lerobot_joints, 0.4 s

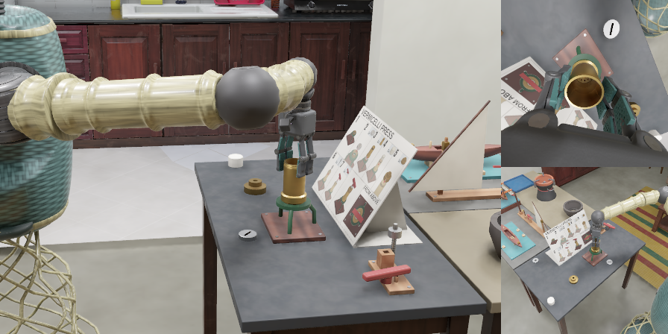R joints 103 43 76 106 98 82 -147, 726 -149 174, -1 0 -100, -47 88 0, 53. Torso joints 598. Camera 79 -1743 791, 30 89 -34, 95 -31 2
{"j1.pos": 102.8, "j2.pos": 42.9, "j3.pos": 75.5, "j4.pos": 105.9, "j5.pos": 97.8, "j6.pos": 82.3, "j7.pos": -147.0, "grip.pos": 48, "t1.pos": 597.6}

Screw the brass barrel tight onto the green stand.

{"j1.pos": 104.5, "j2.pos": 42.7, "j3.pos": 73.4, "j4.pos": 106.0, "j5.pos": 98.8, "j6.pos": 80.7, "j7.pos": -99.9, "grip.pos": 38, "t1.pos": 597.2}
